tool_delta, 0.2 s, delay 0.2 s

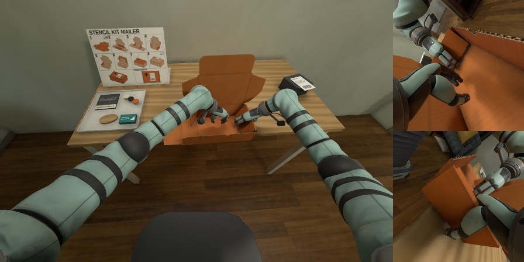R 237 539 426, -2 97 23, -100 0 -7, 51, tips 13 11 104, 18 75 105, 3 74 105. L 103 518 423, -4 98 19, -100 -2 -8, 30, tips 13 -18 104, 18 -60 105, 4 -61 105. Base. Head 0 46. Camera 1336, 0 82 58, 100 0 0

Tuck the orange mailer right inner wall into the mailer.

R502500500500500500457t502529493i499478498m500486498 L507500537501498500501t500501500 B500500500
